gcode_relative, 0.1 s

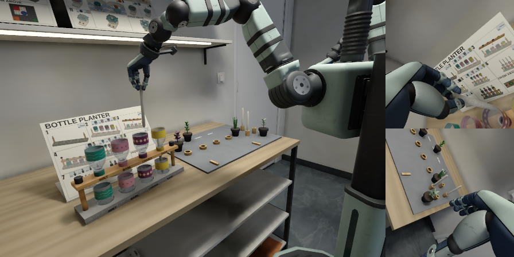R 388 -235 1133, 1 0 -100, 64 76 1, 81, tips 13 -10 103, 18 89 104, 3 90 105, -11 90 102. L 274 667 1174, 4 6 -100, -64 -76 -7, 4, tips 13 -29 104, 19 -46 105, 4 -45 105, -9 -34 52. Base. Camera -463 679 1218, 93 -24 -28, -27 -96 -5

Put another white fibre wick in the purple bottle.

T2 G91 G1 X-4.8 Y7.4 Z0.1 A0.0 B-0.1 C0.5 S0.0
